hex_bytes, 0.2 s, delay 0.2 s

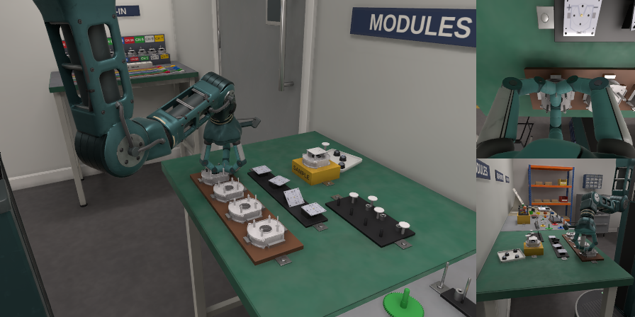R -43 406 802, 1 100 2, -9 2 -100, 0, tips 0 -7 134, 7 4 134, -7 4 134. Base. Camera 429, -1 42 91, 100 2 0

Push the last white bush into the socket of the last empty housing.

8067F57A7800800800FFF8007FE7ED8097FE7F2800800800800800800
